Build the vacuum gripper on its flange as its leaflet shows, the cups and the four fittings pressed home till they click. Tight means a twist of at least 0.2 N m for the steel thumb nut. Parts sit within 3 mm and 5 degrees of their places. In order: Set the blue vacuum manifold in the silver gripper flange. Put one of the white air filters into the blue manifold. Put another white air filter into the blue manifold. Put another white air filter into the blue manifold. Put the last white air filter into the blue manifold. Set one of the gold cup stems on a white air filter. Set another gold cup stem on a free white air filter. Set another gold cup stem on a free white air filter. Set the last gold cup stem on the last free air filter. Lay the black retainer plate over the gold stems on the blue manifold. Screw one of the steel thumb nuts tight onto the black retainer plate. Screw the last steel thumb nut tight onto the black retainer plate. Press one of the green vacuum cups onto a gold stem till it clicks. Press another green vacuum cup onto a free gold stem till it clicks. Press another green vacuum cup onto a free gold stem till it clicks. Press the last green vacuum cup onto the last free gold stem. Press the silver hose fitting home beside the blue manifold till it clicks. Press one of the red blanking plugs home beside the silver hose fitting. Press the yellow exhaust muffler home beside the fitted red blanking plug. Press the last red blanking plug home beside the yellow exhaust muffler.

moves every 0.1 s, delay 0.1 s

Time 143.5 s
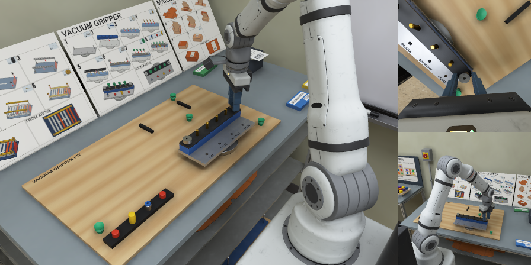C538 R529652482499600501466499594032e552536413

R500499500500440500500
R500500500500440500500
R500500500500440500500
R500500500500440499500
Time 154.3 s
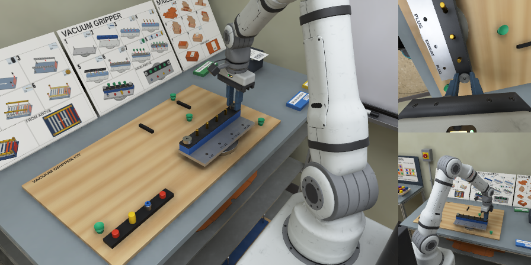C538 R528652482500600501443499582023e552536412

R500499500500557500500
R500499500500538500500
R500499500500517500500
hold
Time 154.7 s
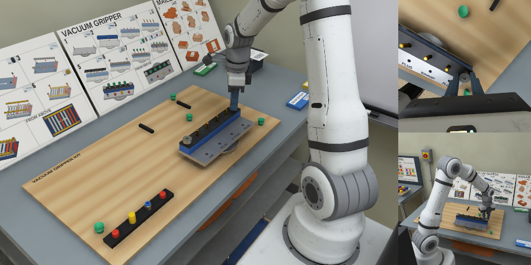C538 R528652482500600500509500600025e552537413

hold
R500500500500524500500
R500500500500546500500
R500500500500558500500
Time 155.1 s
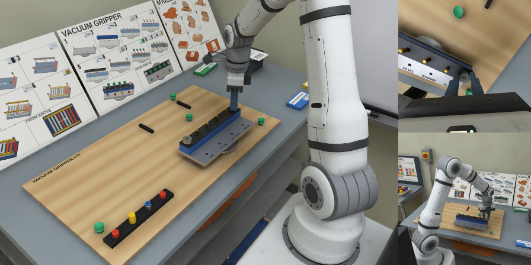C538 R528652482500600500522500598025e552537413

R500500500500554500500
R500500500501535500500
R500500500500515500500
hold
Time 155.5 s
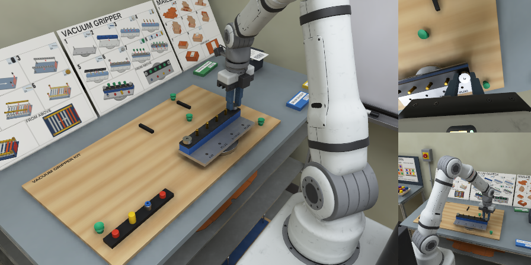C538 R528652482499600501579500562025e552536413

R500500500500501500500
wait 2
R500500500500501500510
R500500500500501500507
hold
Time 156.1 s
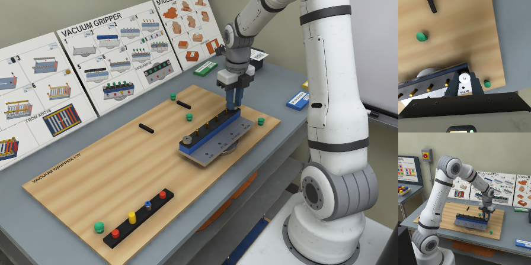C538 R528652482499600501580500560025e552536413

hold
hold
hold
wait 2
R501499500500477500500
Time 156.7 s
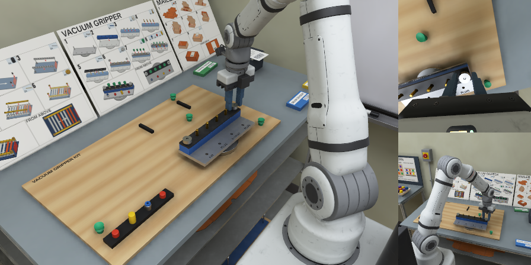C538 R528652482499600501581500559032e552537413

R501499500500453500500
R500500500500440500500
R500500500500440500500
R500500500500440500500
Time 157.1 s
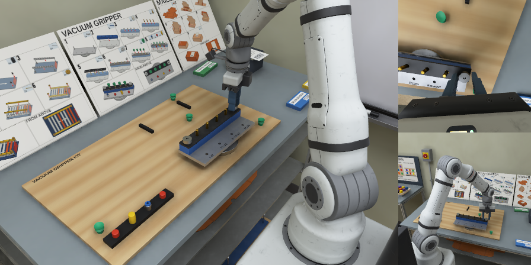C538 R528652482500600501532500595032e552536413

R500499500500440500500
R500500500500440500500
R500500500500440500500
R500500499500439500500
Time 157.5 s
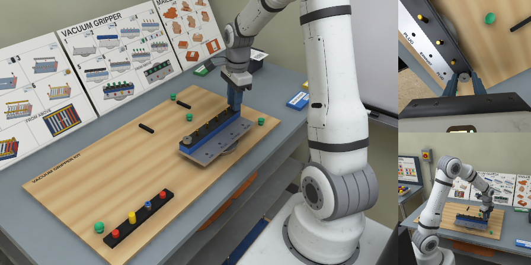C538 R528652482500600501451499587032e552536413

R500500499500439500500
R500500500500440500500
R500500500500440500500
R500500500500440500500
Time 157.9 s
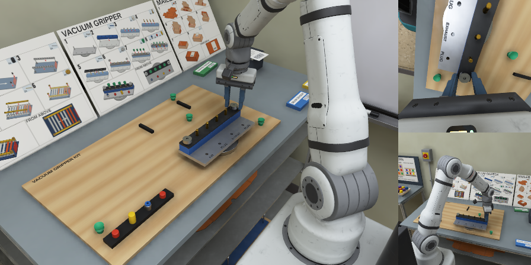C538 R528652482499600501402499522032e552536412

R500499500500440500500
R500499500500440500500
R500499500500443500500
R500492500500463499500
